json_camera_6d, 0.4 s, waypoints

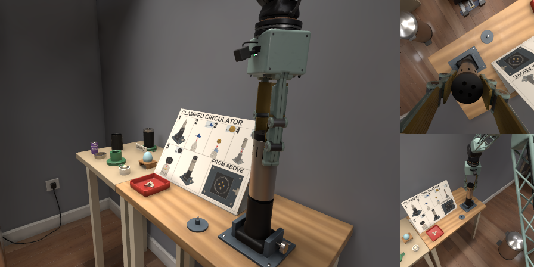R 147 36 513, -3 97 23, -8 -23 97, 56. Camera 395, 3 -97 -23
{"arm": {"position": [0.147, 0.036, 0.513], "rotation": [-0.996, -0.011, -0.085, -0.080, -0.232, 0.969], "gripper": 0.056}}

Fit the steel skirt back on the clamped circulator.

{"arm": {"position": [0.147, 0.041, 0.514], "rotation": [-0.996, -0.010, -0.085, -0.080, -0.232, 0.969], "gripper": 0.047}}
